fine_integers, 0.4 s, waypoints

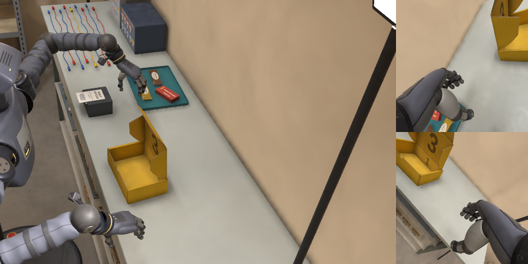R 456 -402 163, 7 5 -100, 84 54 9, 64, tips 15 7 124, 21 86 125, 4 86 125, -12 87 122, -27 85 110. L 489 339 173, 0 0 -100, -93 38 0, 67, tips 15 -6 125, 21 -88 126, 4 -89 126, -13 -88 122, -27 -91 109. Base. Camera 459 -1221 1260, 17 75 -64, 99 -13 10
45575,-40249,16306,14903,27186,1191,6395,1468,715,12391,2100,8644,12488,386,8576,12486,-1238,8691,12205,-2666,8461,11047,48909,33886,17258,-17542,26047,-27,6735,1477,-582,12463,2130,-8785,12553,406,-8850,12586,-1253,-8831,12185,-2738,-9082,10866,0,0,0

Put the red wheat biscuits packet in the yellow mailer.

45566,-40233,16310,14904,27187,1189,6387,1473,711,12391,2096,8660,12487,390,8591,12489,-1234,8707,12206,-2712,8649,10941,56243,42246,14226,-21987,20898,1775,7197,1477,-282,12463,2130,-8985,12553,406,-9050,12586,-1253,-9131,12185,-2735,-9212,10875,-6,0,-3
